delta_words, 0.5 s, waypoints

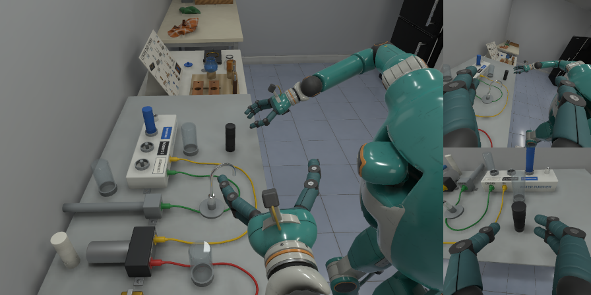R 100 616 932, -86 50 -9, -10 0 99, 58, tips 0 -38 145, 12 37 147, -12 37 146. L 71 349 356, -3 7 100, 97 -25 5, 126, tips 0 75 145, 12 -74 147, -12 -74 147. Base. Camera 1554, -1 63 78, 100 2 0

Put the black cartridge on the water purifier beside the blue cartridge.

R left 18 down 11 tipaway 0 open 1t500500500i500500500m500500500 L right 0 B500500500
